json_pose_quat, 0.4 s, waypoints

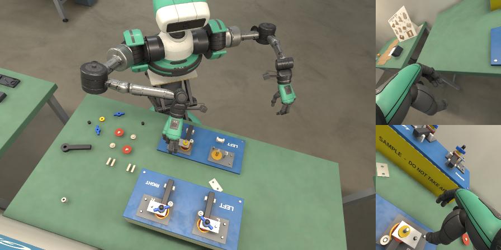R 510 -133 125, 4 -2 -100, 85 -52 4, 71, tips 15 4 124, 24 90 125, 6 90 125, -10 40 66, -22 39 59. L 479 399 151, 1 -1 -100, -100 -10 -1, 36, tips 15 -21 125, 24 -72 125, 6 -72 125, -10 -40 66, -21 -39 59. Base. Camera 920 -288 990, -47 23 -85, 32 95 8
{"right": {"position": [0.510, -0.133, 0.125], "rotation": [0.018, 0.871, 0.491, 0.013], "gripper": 0.071, "thumb": [0.015, 0.004, 0.124], "index": [0.024, 0.090, 0.125], "middle": [0.006, 0.090, 0.125], "ring": [-0.010, 0.040, 0.066], "little": [-0.022, 0.039, 0.059]}, "left": {"position": [0.479, 0.399, 0.151], "rotation": [0.002, 0.741, -0.672, 0.008], "gripper": 0.036, "thumb": [0.015, -0.021, 0.125], "index": [0.024, -0.072, 0.125], "middle": [0.006, -0.072, 0.125], "ring": [-0.010, -0.040, 0.066], "little": [-0.021, -0.039, 0.059]}, "base": [0.000, 0.000, 0.000]}

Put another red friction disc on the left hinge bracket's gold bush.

{"right": {"position": [0.462, -0.262, 0.113], "rotation": [0.012, 0.958, 0.286, 0.005], "gripper": 0.072, "thumb": [0.015, 0.003, 0.124], "little": [-0.021, 0.039, 0.059]}}
